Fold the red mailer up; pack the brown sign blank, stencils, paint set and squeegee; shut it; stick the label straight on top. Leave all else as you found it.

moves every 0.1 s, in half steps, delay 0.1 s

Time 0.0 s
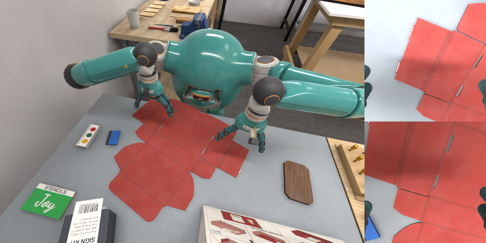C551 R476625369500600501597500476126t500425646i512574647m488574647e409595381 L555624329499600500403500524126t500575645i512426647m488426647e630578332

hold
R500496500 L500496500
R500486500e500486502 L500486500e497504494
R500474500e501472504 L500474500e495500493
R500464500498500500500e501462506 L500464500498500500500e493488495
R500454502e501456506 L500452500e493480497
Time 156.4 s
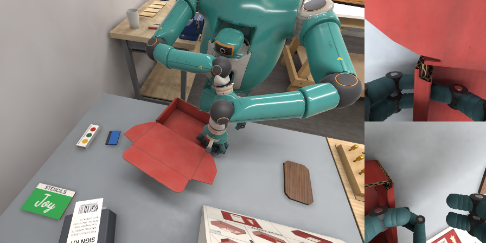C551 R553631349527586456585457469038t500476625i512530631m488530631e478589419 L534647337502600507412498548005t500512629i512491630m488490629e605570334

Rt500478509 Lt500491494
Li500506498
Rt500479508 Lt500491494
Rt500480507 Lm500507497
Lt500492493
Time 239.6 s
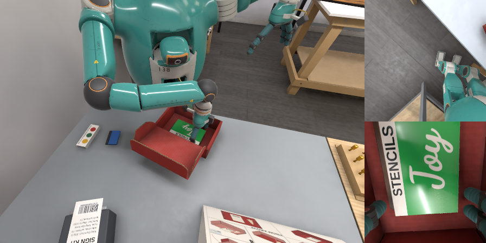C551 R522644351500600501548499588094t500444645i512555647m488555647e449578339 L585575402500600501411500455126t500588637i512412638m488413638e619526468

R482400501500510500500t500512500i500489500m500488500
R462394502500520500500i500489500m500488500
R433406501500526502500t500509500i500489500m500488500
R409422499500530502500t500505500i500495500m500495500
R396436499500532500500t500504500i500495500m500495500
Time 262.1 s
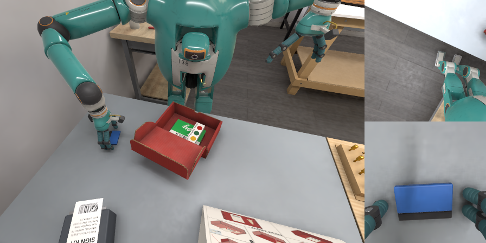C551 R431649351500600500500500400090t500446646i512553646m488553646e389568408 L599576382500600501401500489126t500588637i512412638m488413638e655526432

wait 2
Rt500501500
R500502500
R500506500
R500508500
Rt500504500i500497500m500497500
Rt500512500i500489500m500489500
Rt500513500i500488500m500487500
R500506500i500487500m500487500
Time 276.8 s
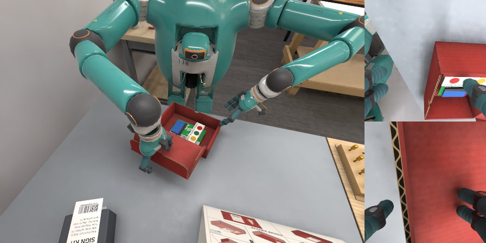C551 R484626314502600505548494588077t500452645i512547646m488546646e436562369 L550628365452586516457493410092t500555645i512446647m488446647e642555387

L500500502
hold
hold
L500504498
L500508498
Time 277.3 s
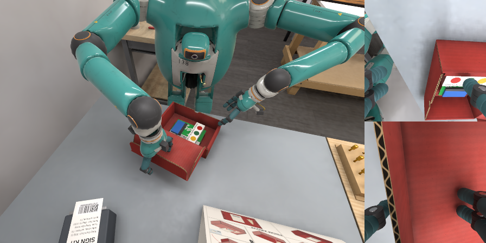C551 R485627314503600505548495588077t500452645i512547646m488546646e436563369 L549628366452586516457493410092t500555645i512446647m488446647e642555387

L500510500
L500510500
L500510500
L500500500
Lt500501501
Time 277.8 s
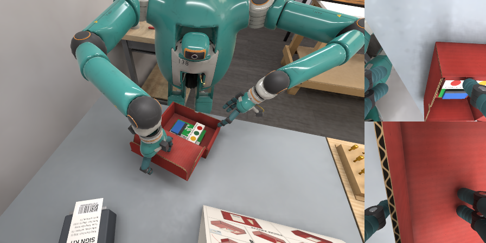C551 R485627314502600505548495588077t500452645i512547646m488546646e436563369 L549630365451586515457492410092t500555645i512446647m488446647e642556387

hold
hold
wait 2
L500502500
L502508500
L502512500
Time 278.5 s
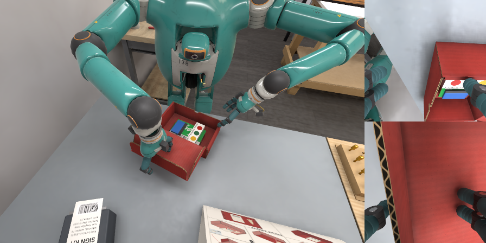C551 R485627314502600505548495588077t500452645i512547646m488546646e436563369 L549630365452586516457492410093t500556646i512446647m488446647e642556387

L502514502502500498500
L502514502t500499500
L500516500
hold
Lt500499500
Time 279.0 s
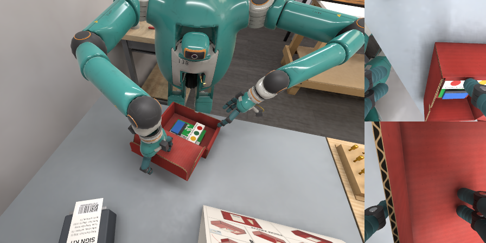C551 R485627314503600505548495588077t500452645i512547646m488546646e436563369 L549630365451586514457489410093t500555645i512446647m488446647e642556387

hold
hold
R508500513i500499501
R517496528 L502516502t500499501
R520474535
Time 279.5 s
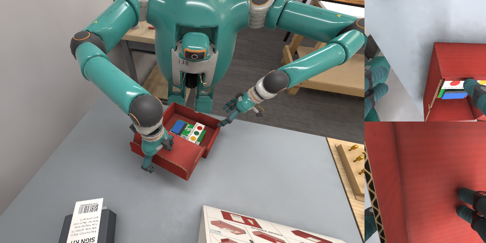C551 R486627318502600505548495588077t500452645i512546647m488546646e435563369 L549631365450586513457489411093t500555645i512446647m488446647e642556388

R522450535
R528442532496500503500i500500499 L502516500
R532448533493500505500
R539450538492500503500t500504501 L502518502t500499502
R539446540496500503500t500504501i500501500
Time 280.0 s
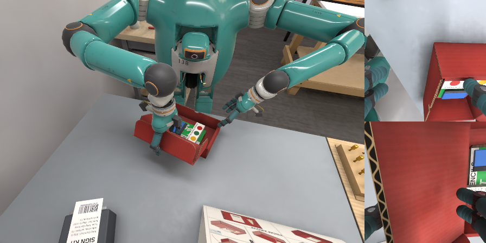C551 R494613327500600499548501588079t500450645i512546646m488546646e433556369 L549631365450586513457488411093t500555645i512446647m488446647e642556388

R542448544t500505501
R547452549504498499500e517470493
R553458560
R557466572
R556482582t500501500
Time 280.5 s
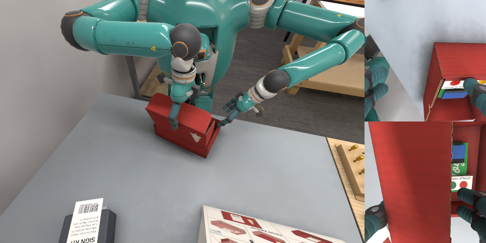C551 R506601341500600500548500588075t500454646i512546646m488546646e436550368 L549631365450586512457488411093t500556646i512446647m488446647e643556388

R551502585 L500516500
R542524572 Lt500498500
R532540556
R520548535t500500499
R511548518
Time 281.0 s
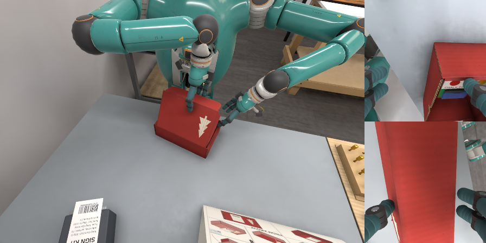C551 R518607362500600500548500588075t500454646i512546646m488546646e444554366 L549631365450586513457488411093t500555645i512446647m488446647e642556388

R505532505
L502518500
R500504498
Rt500500501i500498500m500499501
L502516502
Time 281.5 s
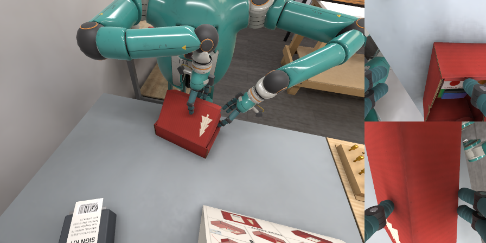C551 R518611363500600500548500588077t500453645i512547647m488547646e444556366 L549631365450586513457488411092t500555645i512446647m488446647e642557388

R502506502i500499500m500499500 L509504505511498494500t500499501
R505512505m500499500 L517490505513498492500
R505522503496500503500 L531482493509500494500t500497501
R502530500492500503500 L545480478t500499500
R497540496490500504500 L549478476t500501500
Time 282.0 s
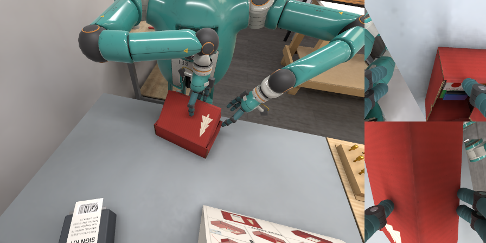C551 R519615363499600497548503588077t500453646i512547647m488547647e445558366 L556627364453587517457494410091t500554646i512446647m488446647e645554390

R495546493491500506500 L546474474
R497540494493500505500 L544470474
R499530496494500503500 L539472477
R500522498e500504502 L524484486t500500499
R500520500i500498500
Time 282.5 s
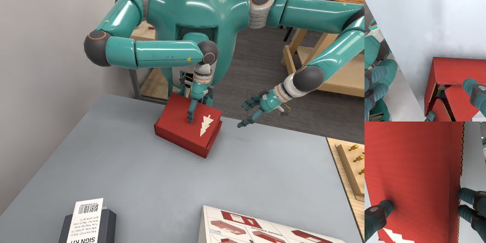C551 R518624362495599490547511587077t500453646i512547647m488547647e447561366 L566620358453587517457494410092t500555646i512446647m488446647e648549396

R500516500506502497500m500498500
R500514502510502496500t500499500
R500510502511500494500
R500508502513500492500t500495500i500502501m500502500 L500500500
R501508506509500494500t500494500i500503501m500503500
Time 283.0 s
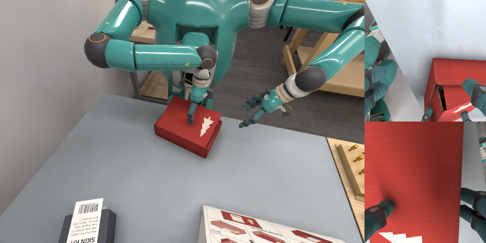C551 R519626363499600497548503588077t500453645i512547647m488547647e445563366 L566621358453587517457495410092t500555645i512446647m488446647e648549396

R504508510508500497500t500493500i500504500m500504500
R509498515508500497500t500490500i500506500m500506500
R512484520509500494500t500491500m500505500
R523476543507500495500
R533478563506500497500t500500499
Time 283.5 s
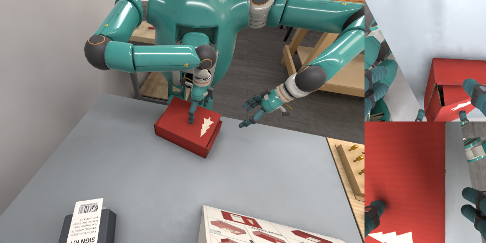C551 R521624368502600503548497588095t500441645i512553647m488553647e446564366 L566621358453587517457495410092t500555645i512446647m488446647e648549396

R535492561t500503500
R526510544t500505500
R514524526t500505501
R506530511t500505501
R503530504t500505501
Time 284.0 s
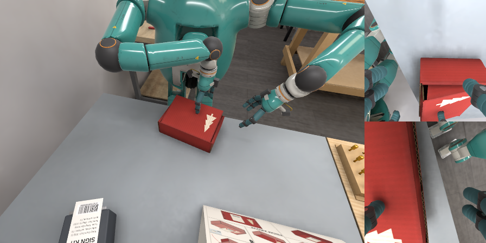C551 R528625380502600504548495588095t500442645i512554647m488554647e453566366 L566621358453587517457495410092t500555645i512446647m488446647e648549396

R501524504t500505501
R500518502
R500514502t500504500i500500499
hold
R500504500
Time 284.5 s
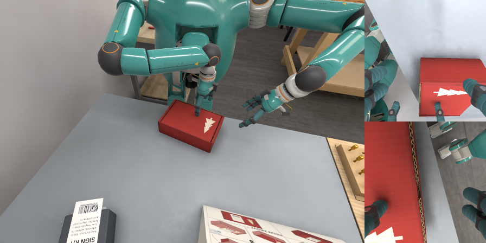C551 R528630381502600504548495588092t500445645i512554647m488554647e453569366 L566621358453587517457495410092t500555645i512446647m488446647e648549396

hold
hold
R490472491500508500500t500508500i500491500m500492500 L520474513489514496500t500495500i500505500m500505500
R478446479496520499500t500511500i500487500m500489500 L541444528480530489500
R455454461488536498500t500510500i500487500m500489500 L553424538473542484500i500505500
R434482446483550497500i500487500m500488500 L558420545473548482500t500497500i500503500m500503500
